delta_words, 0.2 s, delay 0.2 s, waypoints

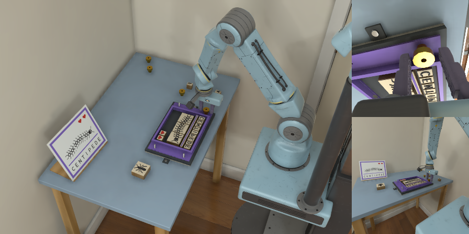R 110 1283 1299, 0 100 0, 91 0 -42, 35. Base. Camera 1331, 0 72 70, 100 0 0

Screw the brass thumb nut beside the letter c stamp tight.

R near 14 ccw 50 B500500500
